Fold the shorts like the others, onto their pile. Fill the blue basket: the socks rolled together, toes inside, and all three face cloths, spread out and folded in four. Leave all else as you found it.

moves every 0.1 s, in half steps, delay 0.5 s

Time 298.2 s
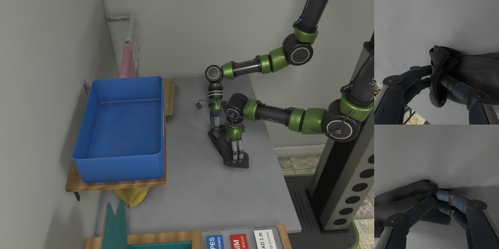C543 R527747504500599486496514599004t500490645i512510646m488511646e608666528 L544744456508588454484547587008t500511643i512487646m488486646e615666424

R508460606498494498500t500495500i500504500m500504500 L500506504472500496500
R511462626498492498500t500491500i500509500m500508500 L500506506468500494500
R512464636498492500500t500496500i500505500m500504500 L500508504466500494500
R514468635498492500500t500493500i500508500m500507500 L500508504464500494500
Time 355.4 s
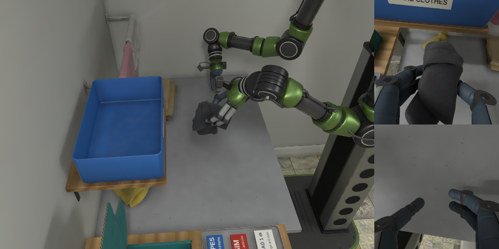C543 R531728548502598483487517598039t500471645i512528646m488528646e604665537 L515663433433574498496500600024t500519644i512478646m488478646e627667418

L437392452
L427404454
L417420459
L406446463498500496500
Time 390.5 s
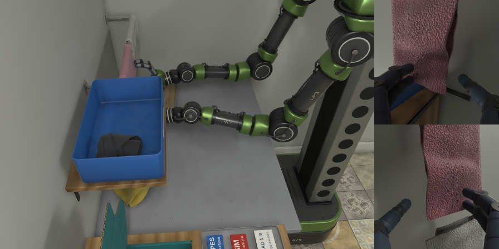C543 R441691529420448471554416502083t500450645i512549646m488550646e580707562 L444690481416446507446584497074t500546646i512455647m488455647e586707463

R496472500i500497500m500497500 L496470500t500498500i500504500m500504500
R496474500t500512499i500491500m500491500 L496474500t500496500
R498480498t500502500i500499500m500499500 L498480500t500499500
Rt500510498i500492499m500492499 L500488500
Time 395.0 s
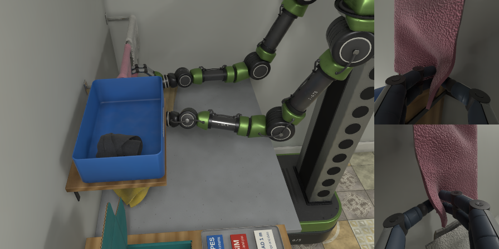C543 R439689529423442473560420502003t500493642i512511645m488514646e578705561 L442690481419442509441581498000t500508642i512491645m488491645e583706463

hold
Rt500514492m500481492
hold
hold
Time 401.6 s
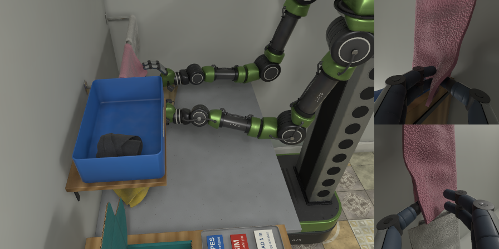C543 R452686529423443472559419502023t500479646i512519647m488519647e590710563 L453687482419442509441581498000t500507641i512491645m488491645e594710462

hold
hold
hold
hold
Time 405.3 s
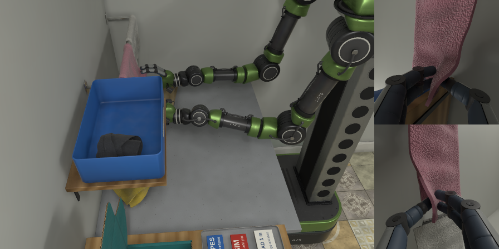C543 R451689529423443472559419502000t500490646i512505648m488507648e590710563 L453687482419442509441581498000t500507641i512491645m488491645e594710462

R552480503501500488500 L552484503501500488500
R558478502501500486500 L558484502501500486500
R558480502499500486500 L558484500501500486500
R554482503499500486500 L554486501499500486500
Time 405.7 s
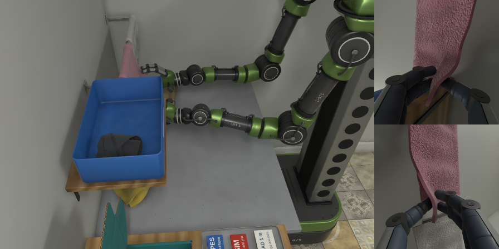C543 R453688529421445473557418502000t500490646i512505648m488507648e592710563 L455687482418444509443582498000t500507641i512491645m488491645e596710462

R544484503499500488500 L544488501499500488500
R532486502501500490500 L532490502499500490500
R520492501 L520492501
hold
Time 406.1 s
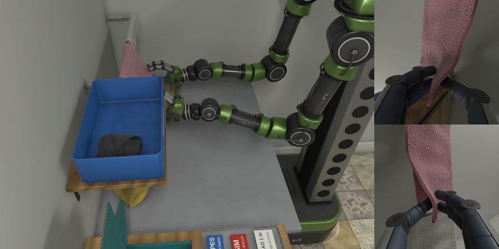C543 R462685530417452472550413502000t500490646i512505648m488507648e600712565 L464685482414450509450587498000t500507641i512491645m488491645e604712461

hold
hold
hold
hold
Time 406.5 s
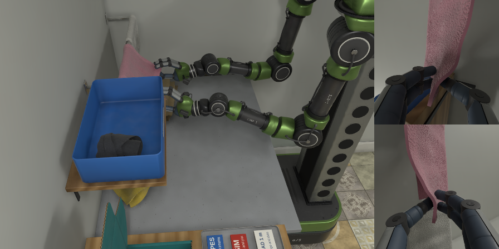C543 R468683530414457472544410501000t500490646i512505648m488507648e605713566 L470683482411456509455589498000t500507641i512491645m488491645e609713460

hold
hold
R502492500e500492500 L502492500e498492500
R502480500e500482500 L502480500e498482500
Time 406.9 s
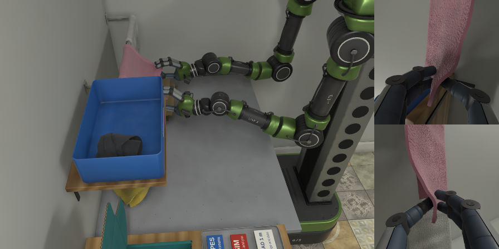C543 R468683530414457472544410501000t500490646i512505648m488507648e605713566 L470683482411456509456590498000t500507641i512491645m488491645e610713460

R502464500e498466500 L502464500e498466500
R502450500e498454500 L502450500e498454500
R502438500e498446500 L502438500e496446500
R502430500e496444498 L502430500e496444500
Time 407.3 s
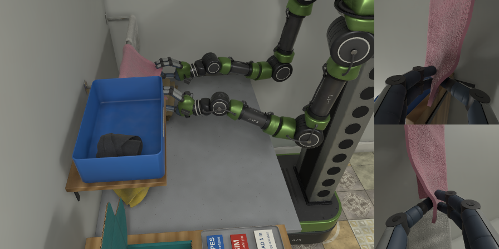C543 R468683530414457472544410501000t500490646i512505648m488507648e605713566 L470683482411456509456590498000t500507641i512491645m488491645e610713460

R502432500e496444500 L502434500e496444500
R502436500e498444500 L502438500e498444500
R502442500e498444500 L502442500e498444500
R502444500e500444500 L502444500e500444500
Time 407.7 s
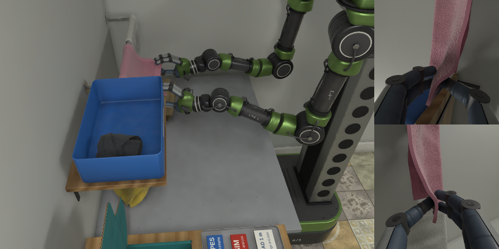C543 R468676530414457472544410501000t500490646i512505648m488507647e605706566 L470676482411456509456590498000t500507641i512491645m488491645e610706460

R504444500e500444500 L502444502e498444500
R504442500e500444500 L502442502e498444500
R502444500e500444500 L502444502e500444500
R502444500e498444500 L502444500e500444500
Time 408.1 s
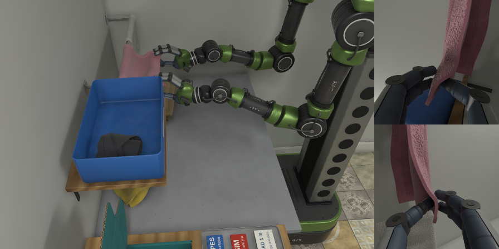C543 R468666530414457472544410501000t500490646i512505648m488507647e604697566 L470666482411456509456590498000t500507641i512491645m488491645e609697460

R502446500e498444500 L504444500e500444500
R502442502e498444500 L504442500e500444500
R502444502e500444500 L504444500e500444500
R502442502e498444500 L502442500e498444500
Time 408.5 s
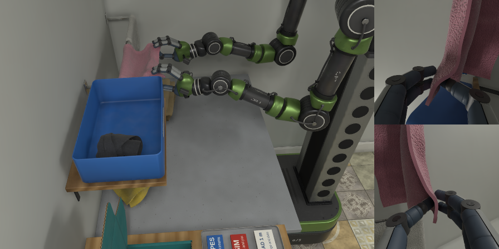C543 R468657530414457472544410501000t500490646i512505648m488507647e605688566 L470657482411456509456590498000t500507641i512491645m488491645e609688460

R502442500e498444500 L502444500e498444500
R502442500e498444500 L502442500e498444500
R502446500e500444500 L502448500e500444500
R504458500e502446500 L502456500e502446500
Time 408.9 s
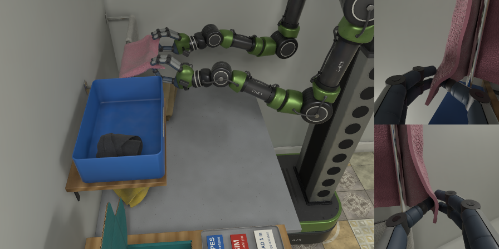C543 R468648530414457472544410501000t500490646i512505648m488507647e605679566 L470648482411456509456590498000t500507641i512491645m488491645e609679460

R504472500e502460500 L502472500e502460500
hold
hold
L502496500
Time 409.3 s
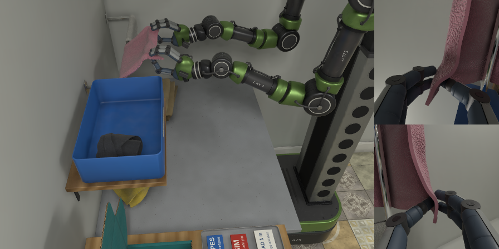C543 R468639530414457472544410501000t500490646i512505648m488507647e604670566 L470639482411456509456590498000t500507641i512491645m488491645e609670460

hold
hold
R510500499500500494500 L512500499502502494500
R520506501499502488500 L522506501501502488500
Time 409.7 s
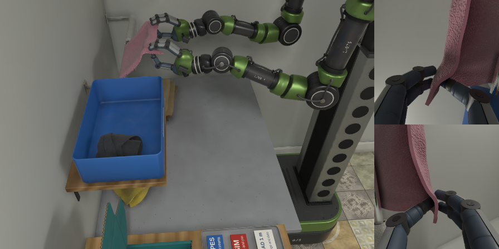C543 R468636530414457472544410501000t500490646i512505648m488507647e605665566 L470636482411456509456590498000t500507641i512491645m488491645e610665460

R538516502499502482500 L540516502501502480500
R556524503501502476500 L556524503501502476500
R574534505500502472500 L574534503500502472500
R589540507500504470500 L586540505500502470500
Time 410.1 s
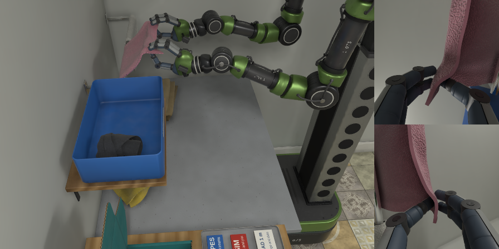C543 R468636530414458472543410501000t500490646i512505648m488507647e605665566 L470636482410457509456590498000t500507641i512491645m488491645e610665460

R599548506500504468500 L599546506500502468500
R605552506500504468500 L605552506502504468500
R607554507500504466500 L609554505502504466500
R609554507500504466500 L609556505502504466500
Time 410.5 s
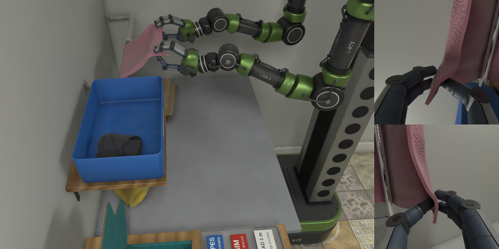C543 R475640530409469473532405501000t500490646i512505648m488507647e612666568 L477640482406468510468595499000t500507641i512491644m488492644e616666459

R605552508502504466500 L605552506500502466500
R599550506502502468500 L598550504500502468500
R588546505500502470500 L588544503500502470500
R576538505500502472500 L576538503500502472500
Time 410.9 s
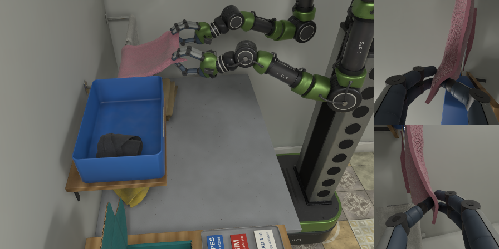C543 R491649531404486475515401500000t500490646i512505647m488506647e625665572 L493648483402485511485599500000t500507641i512491644m488492644e630665455

R558528504501502476500 L558528502500502474500
R542520503501502478500 L542520503501502478500
R524512501
L512504501
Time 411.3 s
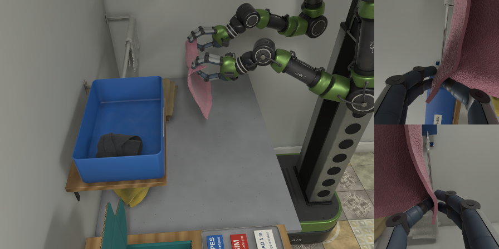C543 R507658533403504477496400500000t500490646i512505647m488506647e637663578 L509657484401504512504600500000t500507641i512492644m488492644e642662450

hold
hold
hold
hold
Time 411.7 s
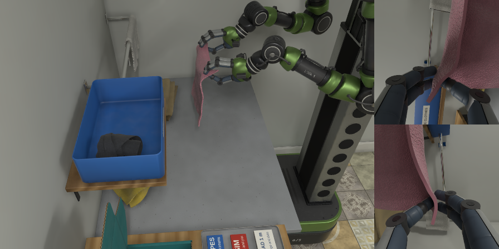C543 R515662533404516478484401500000t500490646i512505647m488506647e640661581 L517662484402516513516599501000t500507641i512492644m488492644e646661448

hold
hold
hold
hold
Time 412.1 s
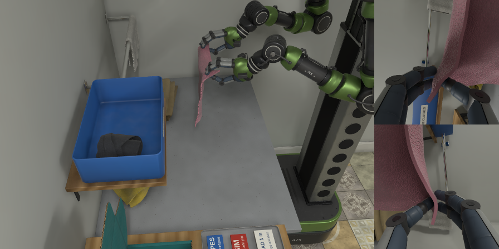C543 R516662533404517478483401500000t500490646i512505647m488506647e640661581 L518662485402517514517598501000t500507641i512492644m488492644e646661448

hold
hold
hold
hold
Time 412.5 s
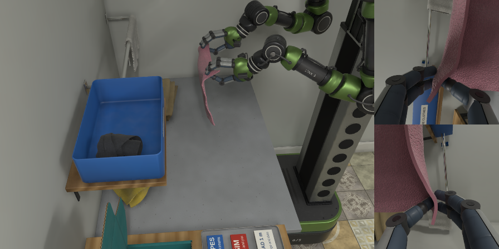C543 R516662533404517478483401500000t500490646i512505647m488506647e640661581 L518662484402517514517598501000t500507641i512492644m488492644e646661448

hold
hold
hold
hold
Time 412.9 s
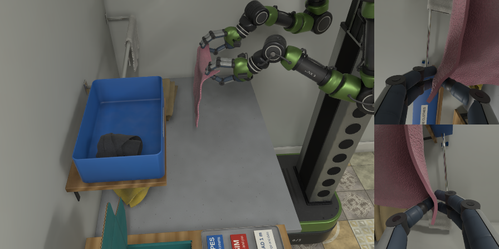C543 R516662533404517478483401500000t500490646i512505647m488506647e640661581 L518662485402517514517598501000t500507641i512492644m488492644e646661448

hold
hold
hold
hold
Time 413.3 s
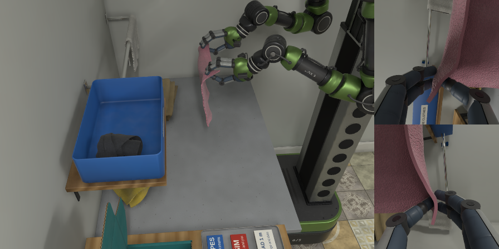C543 R516662533404517478483401500000t500490646i512505647m488506647e640661581 L518662485402517514517598501000t500507641i512492644m488492644e646661448

hold
hold
hold
hold
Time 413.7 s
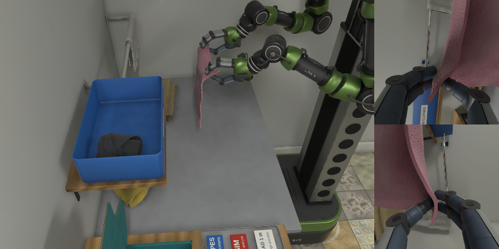C543 R516662533404517478483401500000t500490646i512505647m488506647e640661581 L518662485402517514517598501000t500507641i512492644m488492644e646661448

hold
hold
hold
hold
